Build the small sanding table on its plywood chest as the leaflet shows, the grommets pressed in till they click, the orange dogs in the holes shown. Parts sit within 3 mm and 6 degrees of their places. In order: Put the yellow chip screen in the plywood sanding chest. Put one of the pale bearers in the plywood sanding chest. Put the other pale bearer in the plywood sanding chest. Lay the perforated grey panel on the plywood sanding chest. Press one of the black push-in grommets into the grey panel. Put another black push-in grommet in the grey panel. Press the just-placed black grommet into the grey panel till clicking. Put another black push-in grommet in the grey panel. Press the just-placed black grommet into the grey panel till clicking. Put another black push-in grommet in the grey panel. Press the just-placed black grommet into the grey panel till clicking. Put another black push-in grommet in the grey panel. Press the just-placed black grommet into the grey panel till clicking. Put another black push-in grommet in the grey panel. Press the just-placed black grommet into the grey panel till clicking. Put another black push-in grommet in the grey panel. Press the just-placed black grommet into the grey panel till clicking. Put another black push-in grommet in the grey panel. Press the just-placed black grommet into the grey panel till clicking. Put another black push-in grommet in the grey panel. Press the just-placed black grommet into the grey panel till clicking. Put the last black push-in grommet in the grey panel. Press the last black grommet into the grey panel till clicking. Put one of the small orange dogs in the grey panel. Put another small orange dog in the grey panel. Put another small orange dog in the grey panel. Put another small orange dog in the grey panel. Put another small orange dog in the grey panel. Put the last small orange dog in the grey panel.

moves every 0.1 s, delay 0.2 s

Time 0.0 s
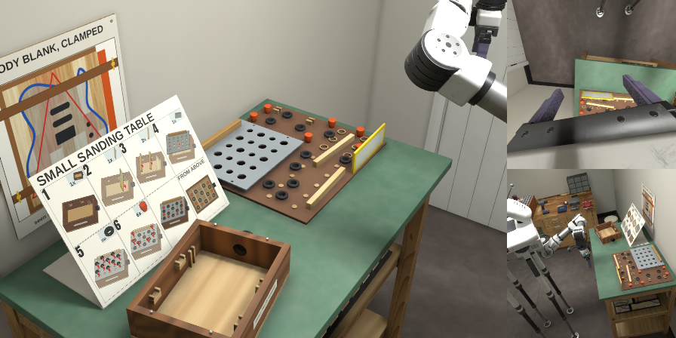C534 R632641573500600500472500404110e583607500

hold
B504500497
B513501490
B527501479
B540501469
B551501461
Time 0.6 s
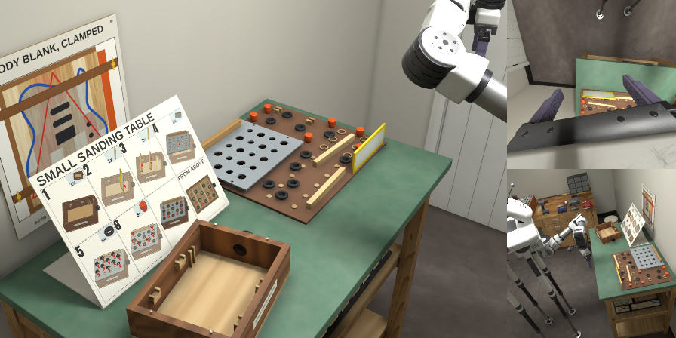C534 R630641578500600500468500405110e579607506

B558501455
B562500452
B563500451
B561500453
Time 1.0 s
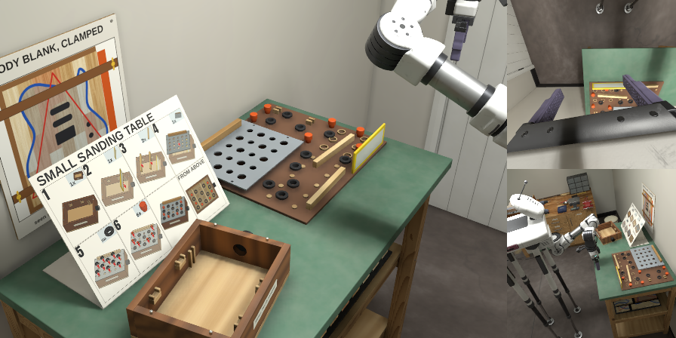C534 R624641593500600500457500410110e564607530

B556501456
B548501463
B537501471
B524500480
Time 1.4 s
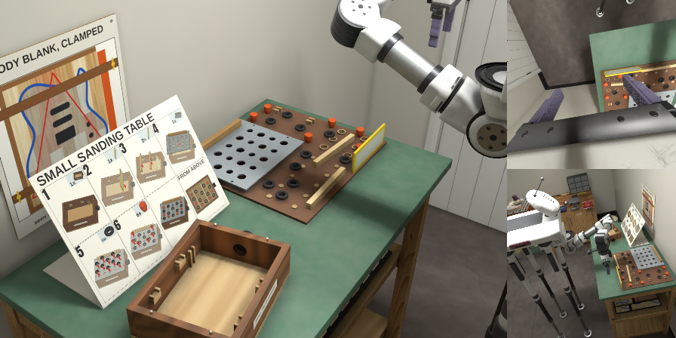C534 R619641612501600499446500416110e552607557

B511500490
hold
hold
hold
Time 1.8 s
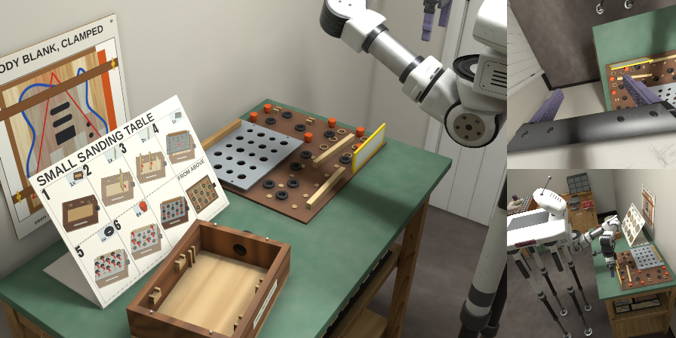C534 R619641617500600499442500418110e549607565

hold
hold
hold
R498503498500498500500
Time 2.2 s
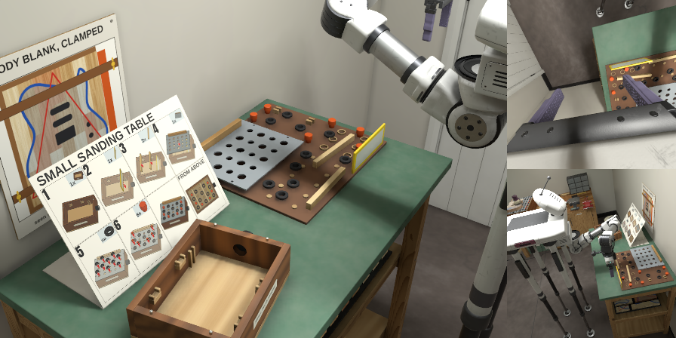C534 R619641617500600500442500418110e549607564

R494507497500494500460
R489512494500489500460
R486517491500485500460
R483520489500482500500
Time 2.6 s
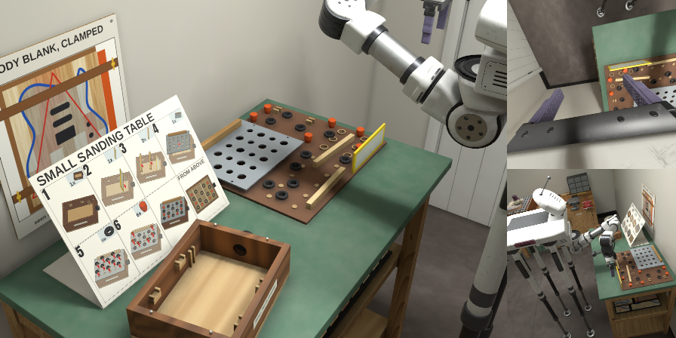C534 R616644616500600500450500414110e547608562

R482521488500481500460
R481522488500481500460
R481522488500480500468
R481522488500480500500
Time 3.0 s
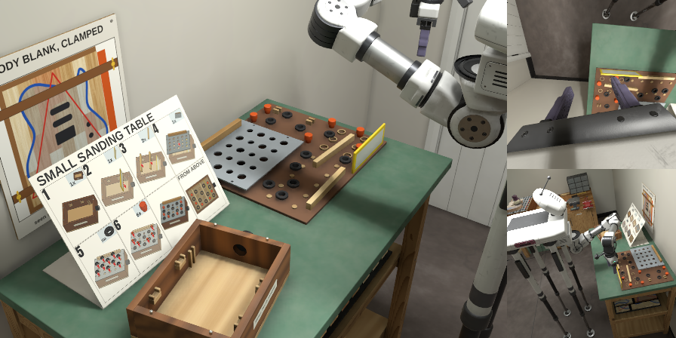C534 R608654610500600500479500402070e540610553

R481522488500481500500
R481522488500481500500
R481521488500480500500
R481521488500480500500
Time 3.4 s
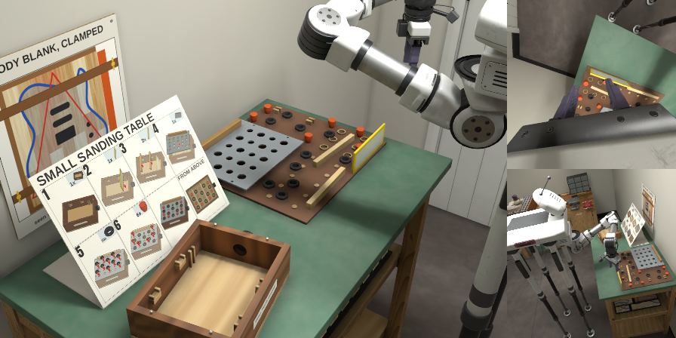C534 R601663605500600500505500400038e535612543

R481522489500481500500
R481522488500481500500
R481522488500481500500
R481522488500480500500
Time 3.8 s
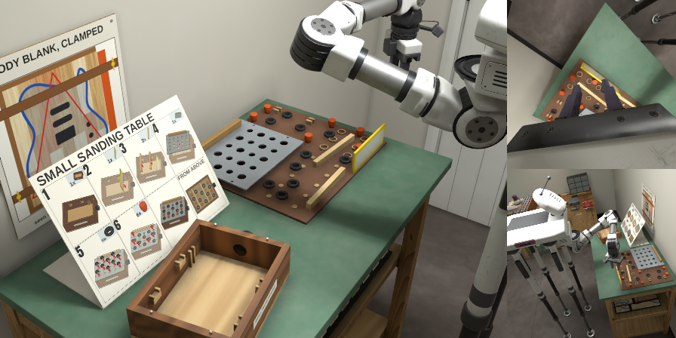C534 R592672600501600500533500406038e531614533

R481522488500480500500
R481522488500481501500
R481522488500481501500
R481521488500481500500
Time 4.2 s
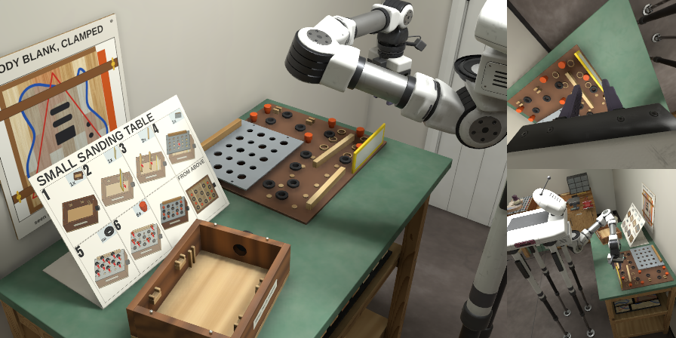C534 R584682595500600500559500419038e529616524

R482521489500481500500
R484519490500484500500
R488517492500488500500
R493512496500493500500
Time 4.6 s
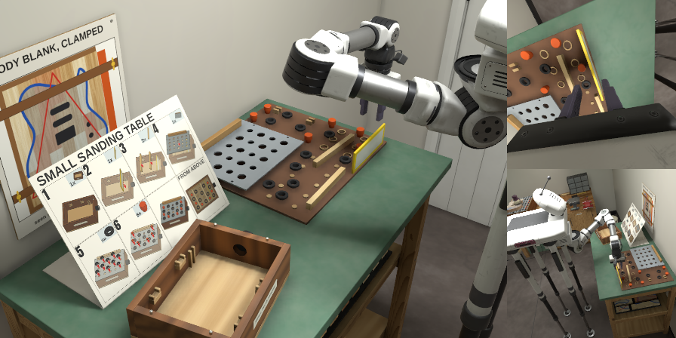C534 R577691590500600500579500438038e527618516

R497508499
hold
hold
hold
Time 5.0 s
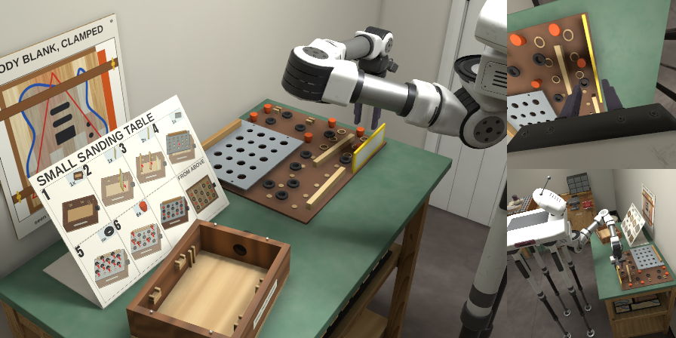C534 R575694589500600500582499443038e527620514

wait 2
R504501501
R507502503
R510502504500501501500
R510502505
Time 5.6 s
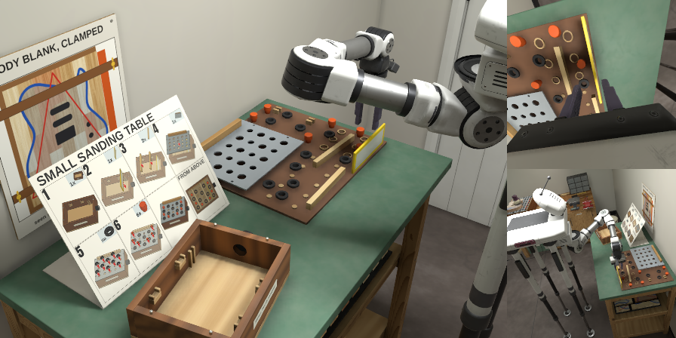C534 R577695589500600500582500443038e527620516

R508501504501501500500
R504501502
R502500500
R501500500
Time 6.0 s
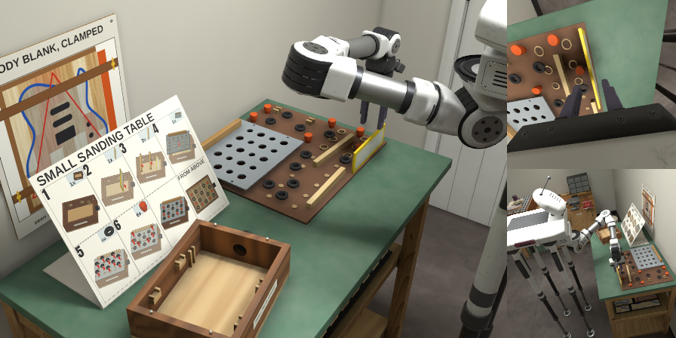C534 R580695591500600501582501442038e527620519

hold
hold
hold
R500505500500500500476
R500510500
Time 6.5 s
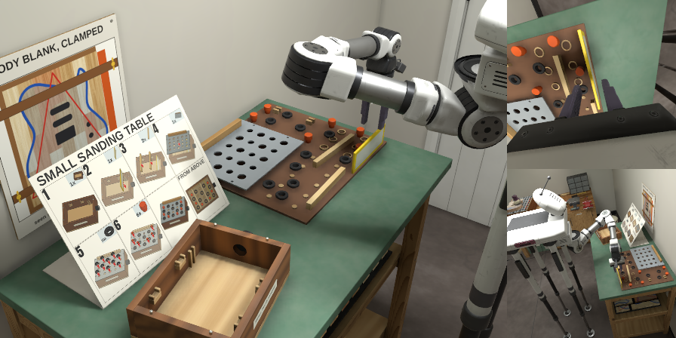C534 R580695591500600501582501442038e527620519

R500517501
R500522501
R499525500
R499524500
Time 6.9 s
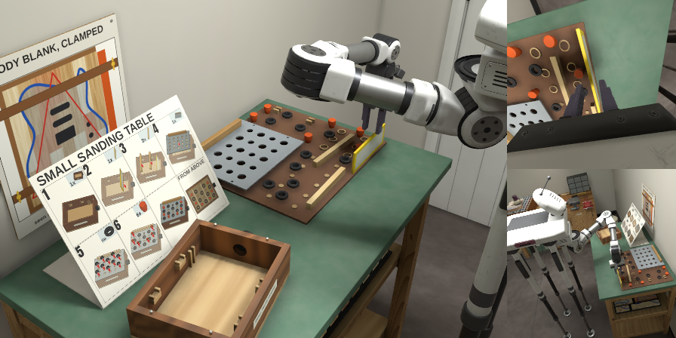C534 R580703591500600500582500442014e526623521

R500519500
R500513500
R500507500
hold
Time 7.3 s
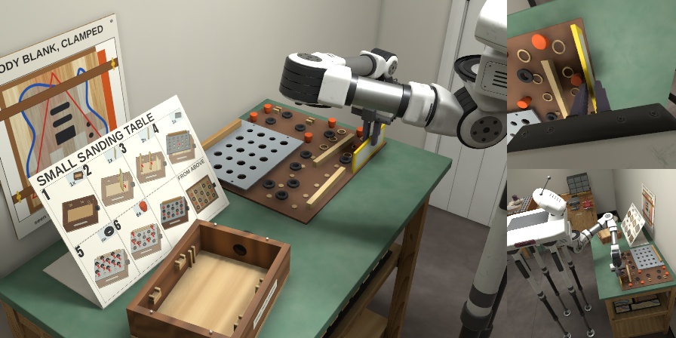C534 R580711591500600500582500442014e526627523

hold
R500499500499500500486
hold
R500500500500500500500
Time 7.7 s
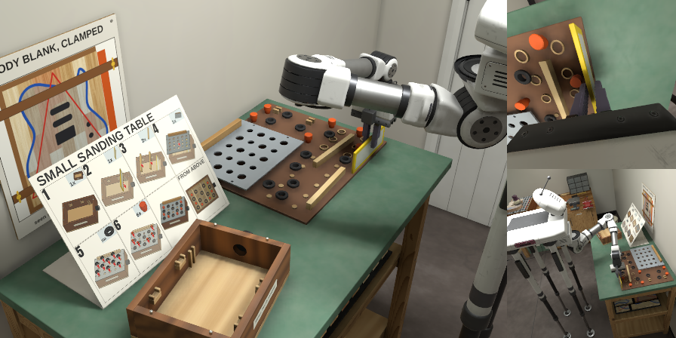C534 R580711591500600500582500442014e526627523

hold
hold
hold
hold
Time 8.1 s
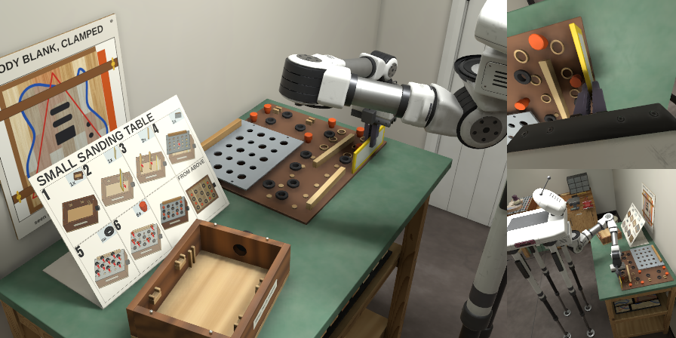C534 R580711591500600500582500442005e526627523

hold
R500493500
R499485500
R498472497500498500500
R495463493500497500500
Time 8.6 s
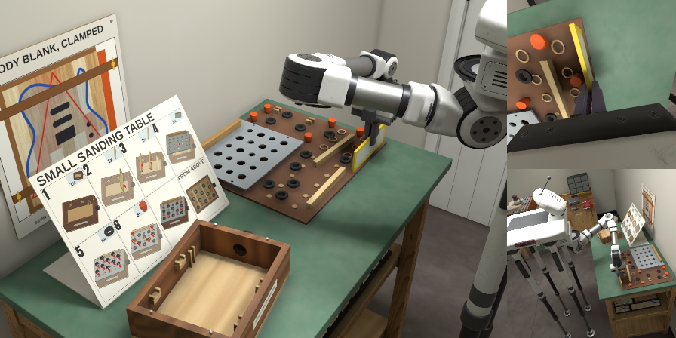C534 R580708591500600500582500442005e526626522

R490463486500494500500
R484471479500491500500
R476480470500487500500
R469488462499484500500
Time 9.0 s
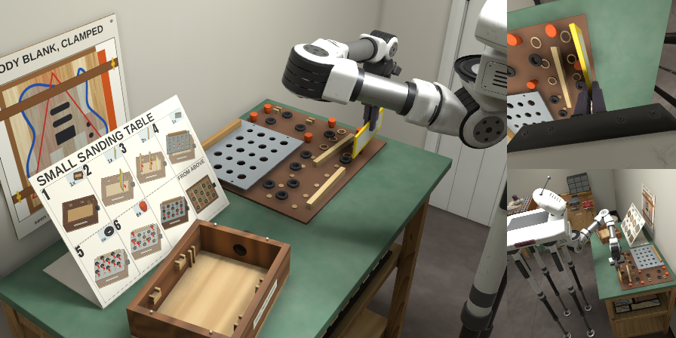C534 R574692584500600501587501452005e528618511

R466493458499482500500
R466496457500482500500
R466497457500482500500
R465497457499481500500
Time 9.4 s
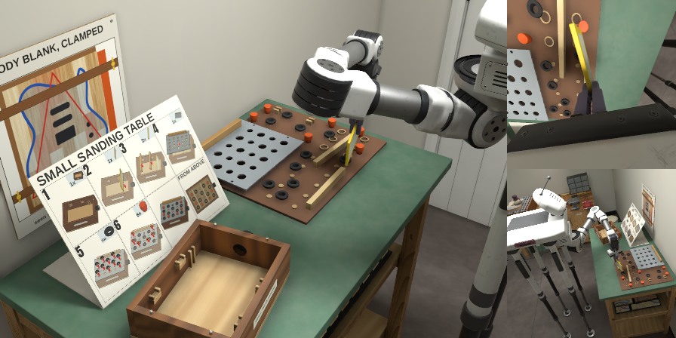C534 R562689569500600500596500473005e533616484

R465497457499481500500
R466498458500482500500
R466498457500482500500
R466497457499481500500
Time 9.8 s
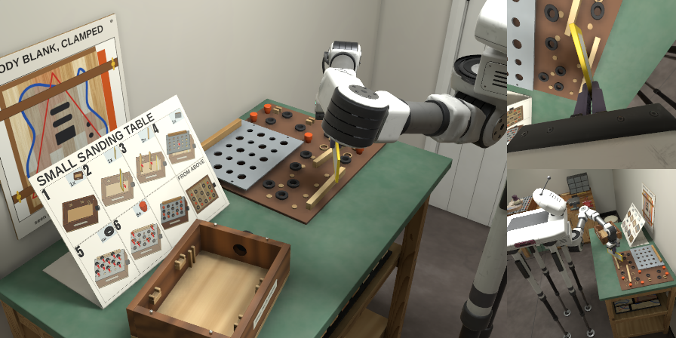C534 R547688550500600500600500500005e546617461

R466497458499481500500
R466497458500482501500
R466497457500482501500
R466497457499482500500
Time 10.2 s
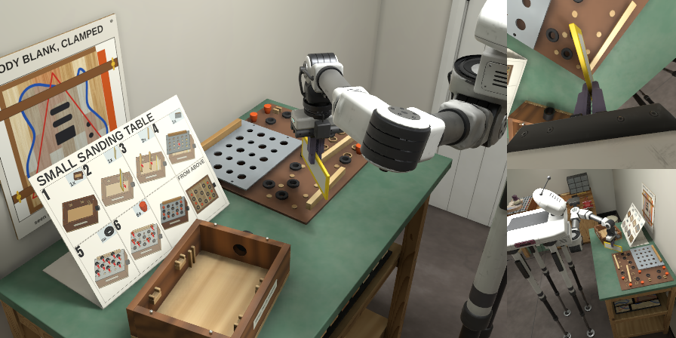C534 R531687530500600501595500531005e559618446

R466497458499482500500
R466497458500481500500e517504487
R466497458500481501500e514505490
R466497458500482501500
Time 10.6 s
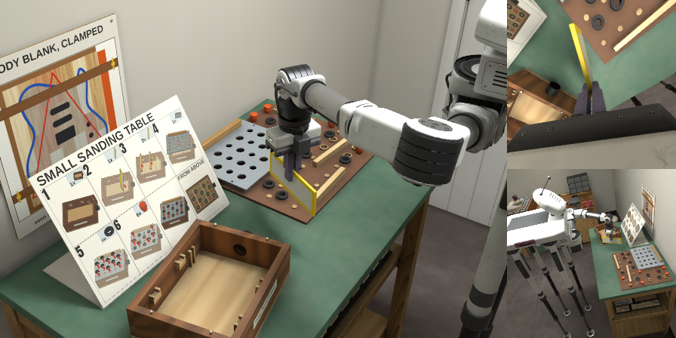C534 R518686514500600500585500553005e568619439

R466497458499482500500
R466497458499482500500
R466497458500482501500
R466497458500481501500
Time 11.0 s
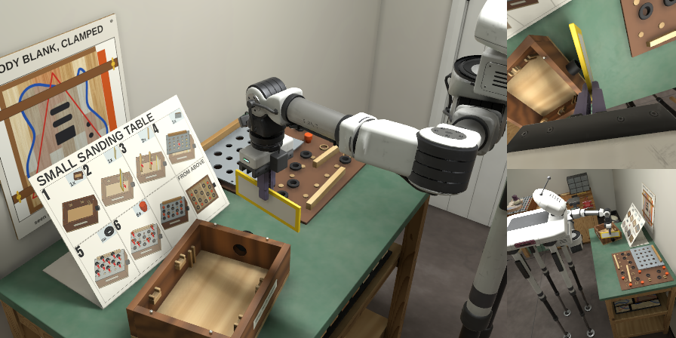C534 R501685493500600500565500576005e572620437

R467498459500482500500
R469499463499484500500
R476502471499487500500
R484504481500491501500
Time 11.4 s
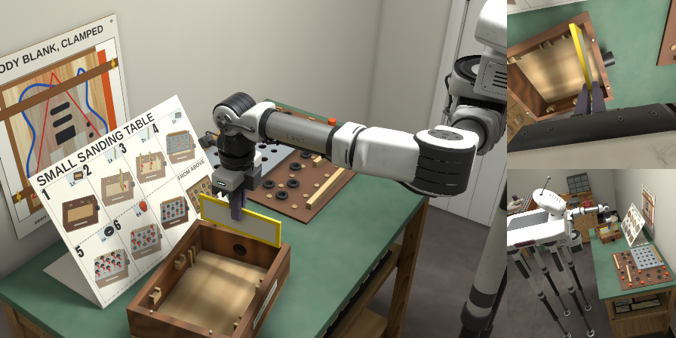C534 R488684476501600500543500590005e570621438

R492506491500496501500
R497506498
hold
hold
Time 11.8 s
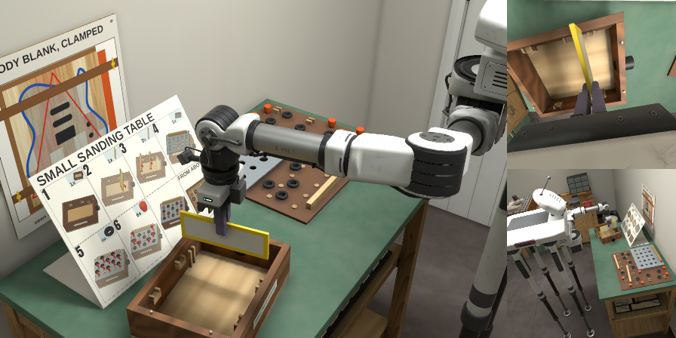C534 R485686473500600500538500592005e568622438

hold
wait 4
R502500502
R504501505
R506502508500501500500
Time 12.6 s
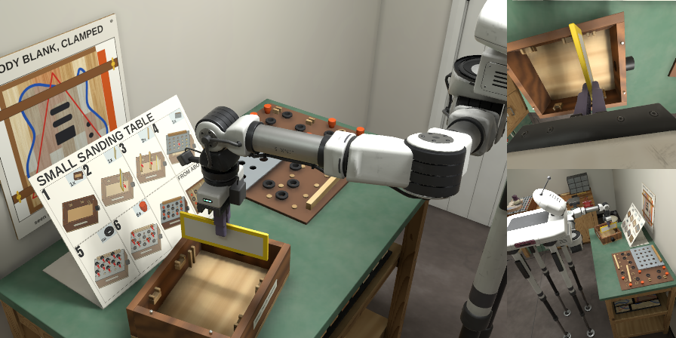C534 R485687473500600500538500592005e568622438

R506503509
R504504506500501500500
R502506503
hold
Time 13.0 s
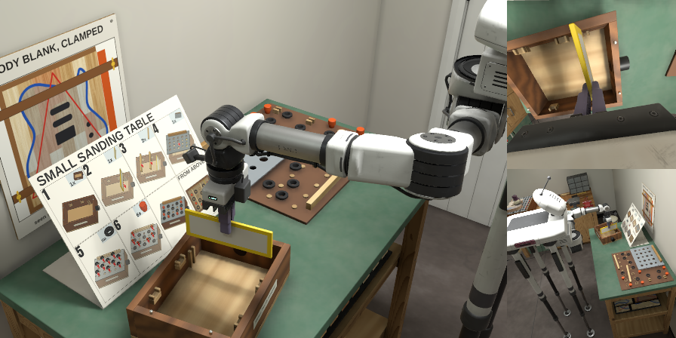C534 R488688476500600500540500592005e569622438

hold
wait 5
R500501500
R499503500500501500500
R499505500
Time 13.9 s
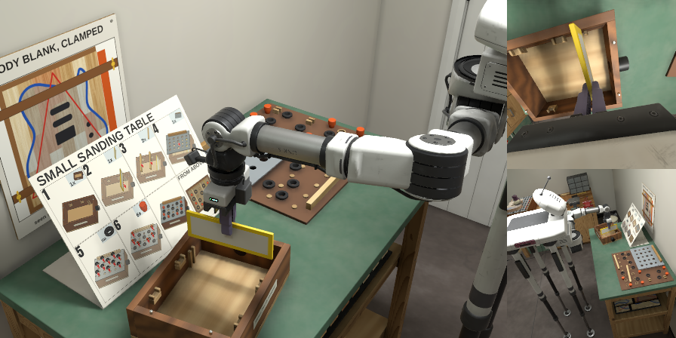C534 R488689476500600500540500592005e569623437

R500505500
R500505500
R500506500
R500506500
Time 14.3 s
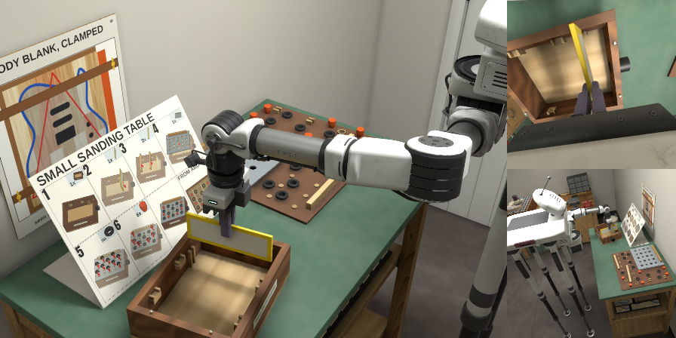C534 R487691476500600500540500591005e569624437

R500500500
R500499500
hold
R501500500
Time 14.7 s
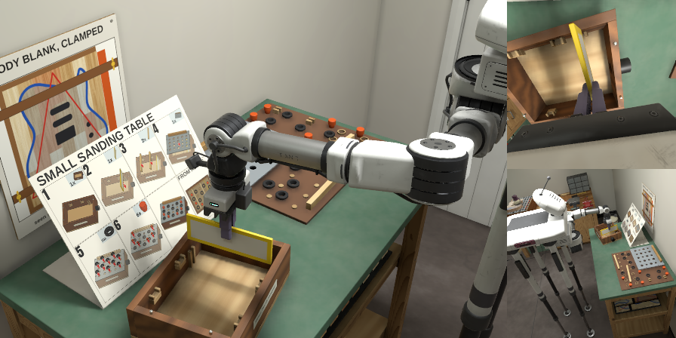C534 R487691476499600500540500591005e569624437

hold
hold
R501500499
R502499499
R502498500
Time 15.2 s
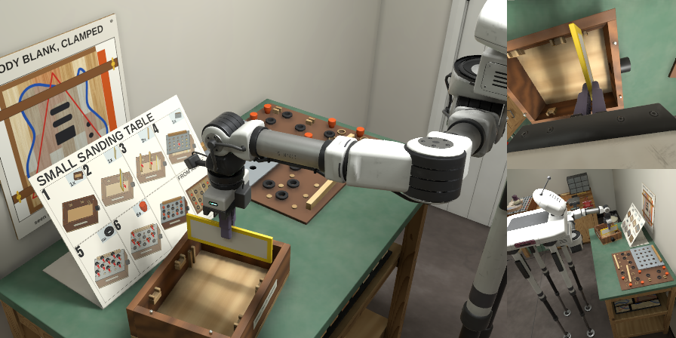C534 R488691476500600500540500591005e569624437

R501500500
R500503500
R500500500
hold
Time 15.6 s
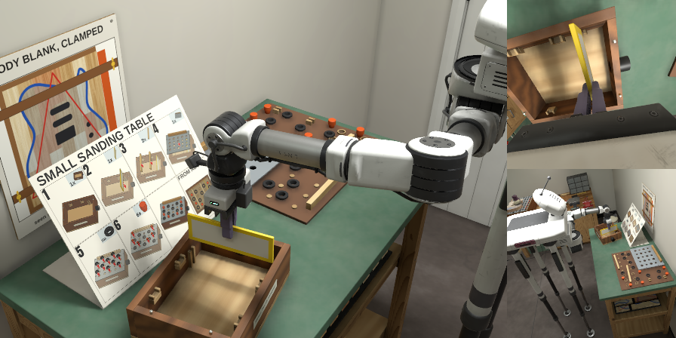C534 R488691476501600500540500591005e569624437

hold
hold
hold
hold
hold
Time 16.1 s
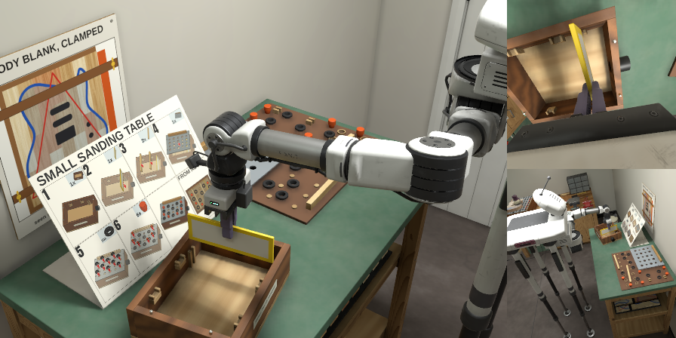C534 R488691476500600500540500591005e569624437

R500501500
R500502500
R499502500
R498502501
R497501501
R497501501
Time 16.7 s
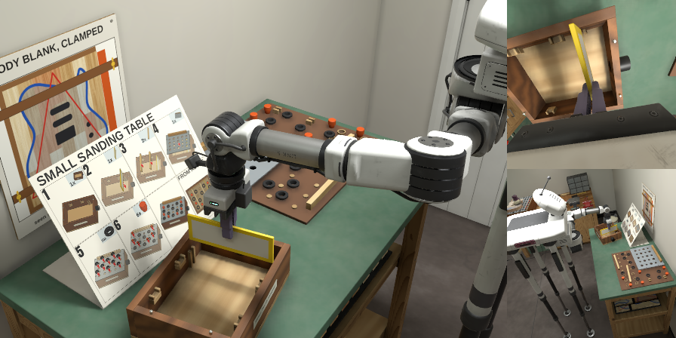C534 R488691476501600499541500591005e568624438

hold
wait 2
R500500500
R501500499
R502500499
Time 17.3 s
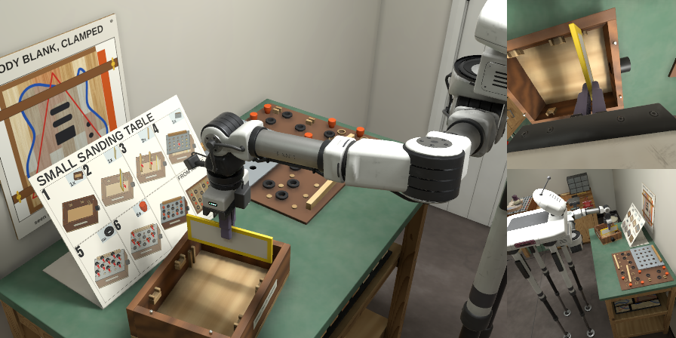C534 R487691476500600500540500591005e568624438

hold
hold
hold
R499500501
hold
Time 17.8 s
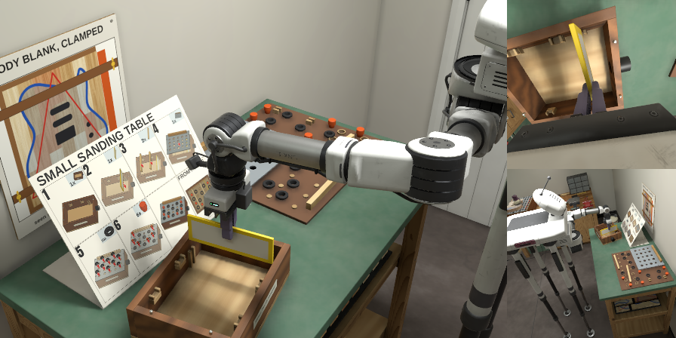C534 R488691476500600500540500591005e569624437

hold
hold
R499501500
R499503500
R500505500
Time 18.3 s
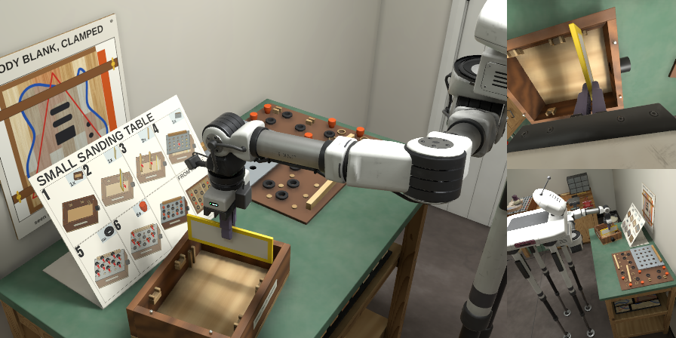C534 R487692476500600500540500591005e569624437

R500505500
R500505500
R500505500
R500505500
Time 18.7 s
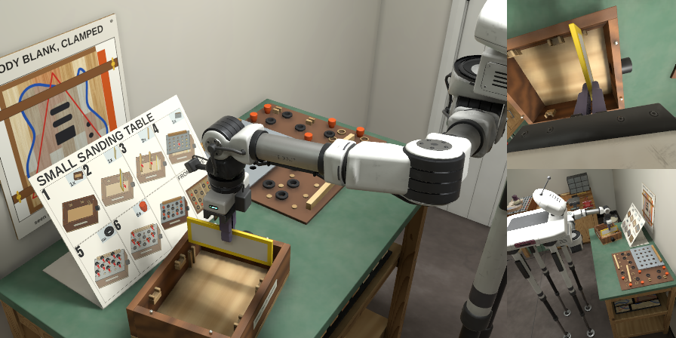C534 R487694476500600500540500591005e568625437

R500505500
R500505500
R500505500
R500505500
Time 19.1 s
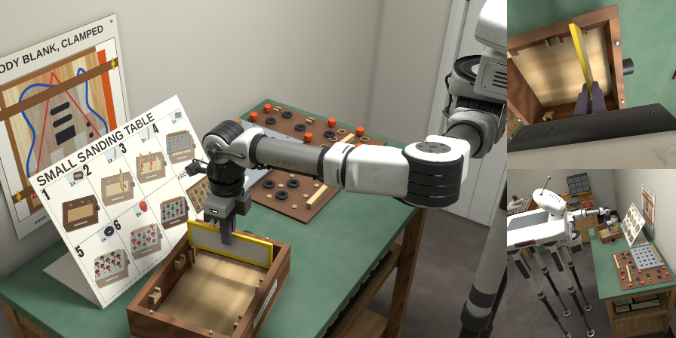C534 R487696476500600500540500591005e568626437

R500505500
R500505500
R500505500
R500504500
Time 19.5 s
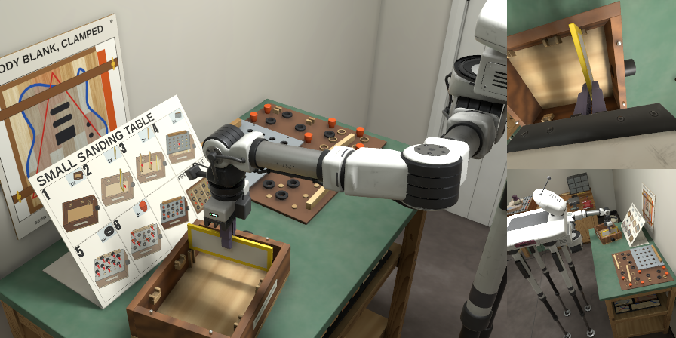C534 R487699476500600500540500591005e568627437

hold
hold
hold
R500504500
R500509500
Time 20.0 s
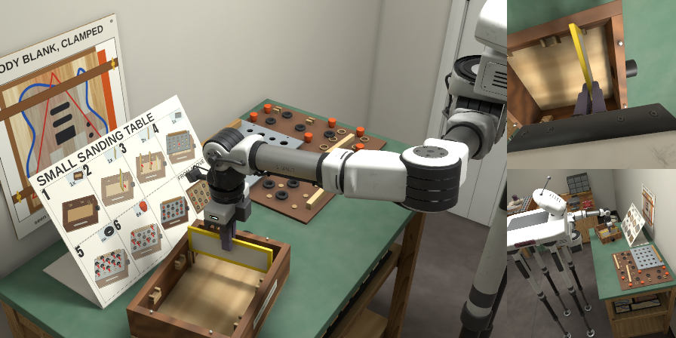C534 R487699476500600500540500591005e568628437

R500514500
R500517500
R500517500
R500514500
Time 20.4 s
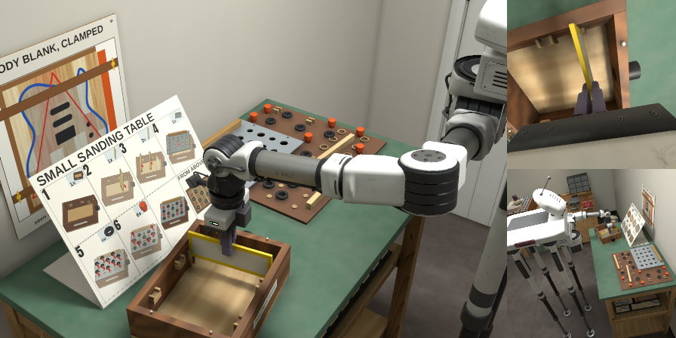C534 R487705477500600500540500591005e567631437

R500510499
R500507499500500500510
R500503500
hold
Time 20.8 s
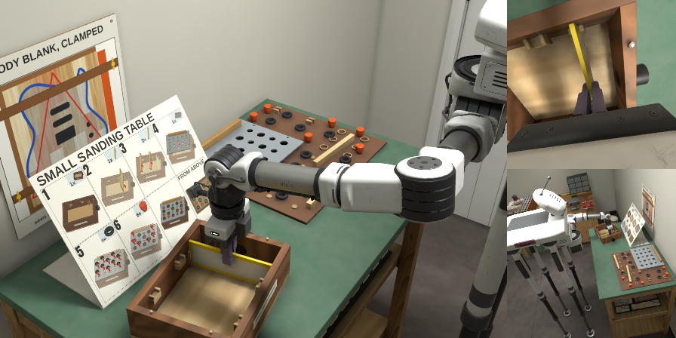C534 R488710476500600500540500591005e567633437

hold
hold
R500500500
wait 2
R500493500
R500485500500500500523
